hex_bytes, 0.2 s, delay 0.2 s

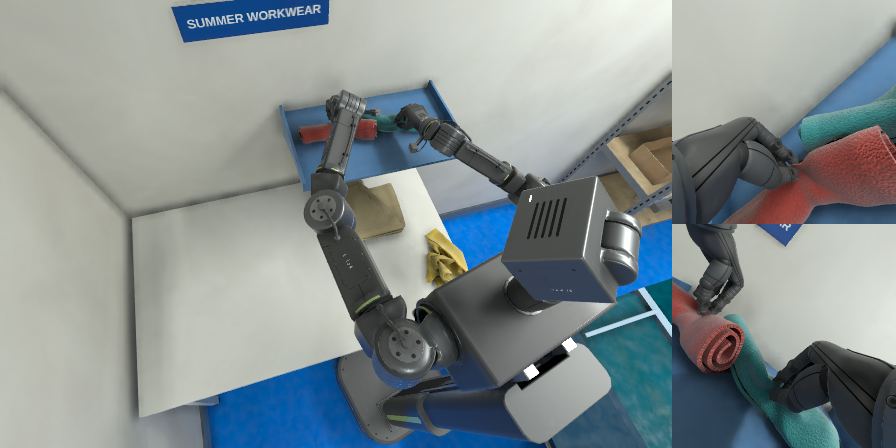R 238 784 773, -29 84 47, -33 -54 77, 1, tips 14 31 105, 19 45 106, 3 44 107, -10 38 102, -24 40 92. L 62 779 772, 2 99 15, 22 14 -97, 0, tips 13 -29 105, 21 -40 105, 4 -41 105, -11 -38 102, -23 -40 92. Base. Camera 1214, 5 88 47, 100 -6 0

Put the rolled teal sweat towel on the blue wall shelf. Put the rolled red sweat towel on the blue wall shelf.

7F97C980885C7FF808B747F76EE82C8099088218018CC80B8008A37FF8048CC8018057DB80182D7F0805C097EA90D83780F6F38227FE75780B7ED7348058047347FB800800800
